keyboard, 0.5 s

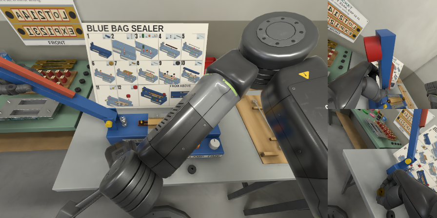R -113 430 129, 0 100 -1, -54 1 84, 13, tips 14 28 124, 15 66 126, 7 45 63, -10 43 56, -22 42 51. L -290 204 246, 98 17 4, 4 0 -100, 16, tips 15 -25 124, 15 -66 126, 6 -45 62, -10 -43 55, -22 -41 51. Base. Head -4 40. Camera 446, 1 77 64, 100 -2 0

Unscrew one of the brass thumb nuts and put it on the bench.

R> r1 z6 thumb 0 -4 0 index 0 3 0 middle -1 -1 10 ring 0 -3 7 little 0 -3 6 L> x15
